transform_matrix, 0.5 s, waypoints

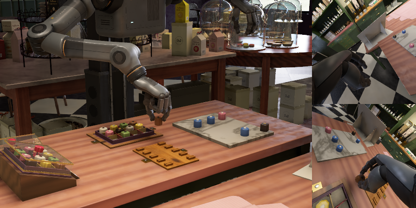R 542 -356 78, 2 1 -100, 93 37 2, 9, tips 17 28 123, 25 63 125, 6 45 65, -13 42 58. L 451 244 291, 0 0 -100, -100 0 0, 32, tips 17 -23 124, 26 -71 125, 6 -71 124, -15 -72 121. Camera 1509 -1359 506, -67 69 -27, 72 70 -1
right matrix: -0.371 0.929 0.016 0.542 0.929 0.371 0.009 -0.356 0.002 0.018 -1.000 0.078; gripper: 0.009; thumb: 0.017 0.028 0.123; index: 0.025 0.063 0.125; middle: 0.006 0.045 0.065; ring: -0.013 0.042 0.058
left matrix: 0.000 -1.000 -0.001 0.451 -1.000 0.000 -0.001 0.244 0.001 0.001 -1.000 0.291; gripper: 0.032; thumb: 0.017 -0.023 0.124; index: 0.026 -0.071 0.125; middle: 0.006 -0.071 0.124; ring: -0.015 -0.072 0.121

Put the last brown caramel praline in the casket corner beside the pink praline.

right matrix: -0.355 0.935 0.021 0.471 0.935 0.355 0.008 -0.450 0.000 0.022 -1.000 0.077; gripper: 0.000; thumb: 0.018 0.034 0.122; index: 0.025 0.058 0.123
left matrix: -0.001 -1.000 0.001 0.451 -1.000 0.001 0.000 0.244 0.000 -0.001 -1.000 0.291; ring: -0.015 -0.071 0.121
